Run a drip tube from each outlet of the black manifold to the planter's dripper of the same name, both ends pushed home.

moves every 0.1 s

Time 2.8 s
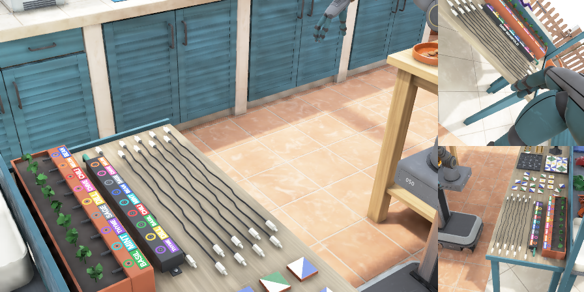C533 R586633608500600500414500449081t513490603i518589604m503590605e647600558

R499500499
R499497499
R499490499e500491500
R499480499e500482500
R499472499e500474500
R500469500e500472501
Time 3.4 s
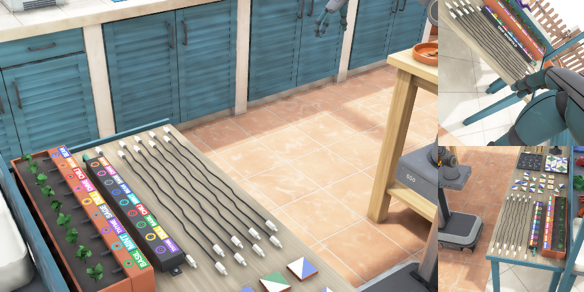C533 R586627608500600500414500449081t513490603i518589604m503590605e647596559

R500469500e500472501
R499475500e500471500
R499483499e500478499
hold
hold
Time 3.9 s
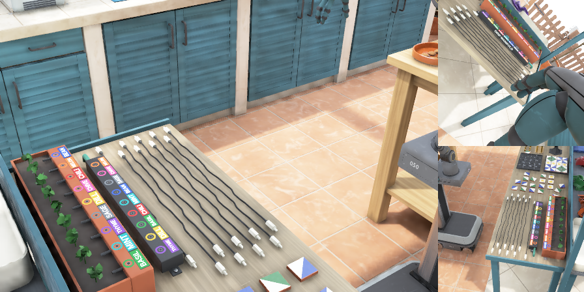C533 R586618608500600500414500449081t513490603i518589604m503590605e647586559

hold
hold
B501499500
B504494500
B508487500
B514478500
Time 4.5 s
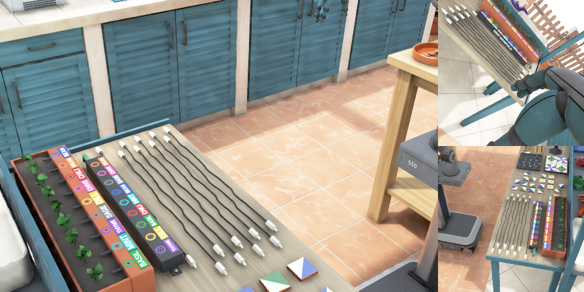C533 R584618609500600500414500449081t513490603i518589604m503590605e645586560

B519470500
B524463500
B527457500
B531451499
B534446499
